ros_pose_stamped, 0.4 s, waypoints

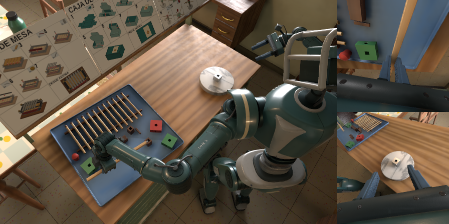R 484 -41 1049, 2 82 -57, 100 -3 0, 67. L -9 734 910, -12 20 -97, -87 -50 0, 11. Base. Camera -382 544 1916, 53 -10 -84, -11 -99 4
right_pose: {position: {x: 0.4845, y: -0.0411, z: 1.0489}, orientation: {x: -0.634, y: -0.619, z: -0.332, w: 0.322}}
right_gripper: {position: 0.0665}
left_pose: {position: {x: -0.0090, y: 0.7343, z: 0.9101}, orientation: {x: -0.860, y: 0.496, z: 0.102, w: 0.057}}
left_gripper: {position: 0.0108}
base: {forward: 0.0000, left: 0.0000, turn_left: 0.000}

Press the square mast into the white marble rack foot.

right_pose: {position: {x: 0.4847, y: -0.0411, z: 1.0493}, orientation: {x: -0.634, y: -0.619, z: -0.332, w: 0.322}}
left_pose: {position: {x: 0.0711, y: 0.6760, z: 0.9281}, orientation: {x: -0.948, y: 0.317, z: 0.008, w: 0.000}}
left_gripper: {position: 0.0000}
